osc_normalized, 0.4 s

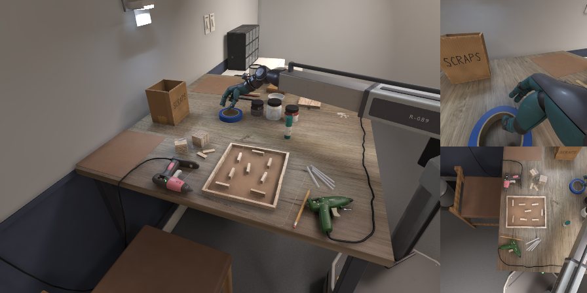R 471 -829 44, 62 11 -78, 18 -98 0, 39, tips 15 21 122, 24 75 123, 6 74 123, -9 31 78, -18 32 70. Camera 890 181 549, -29 -77 -56, -92 38 -5

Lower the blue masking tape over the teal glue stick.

[0.003, 0.002, -0.109, 0.003, -0.003, 0.001, 0.64, 0.001, 0.044, 0.001, 0.000, -0.072, -0.006, 0.000, -0.065, 0.000, 0.000, 0.000, 0.000, 0.000, 0.000, 0.000]
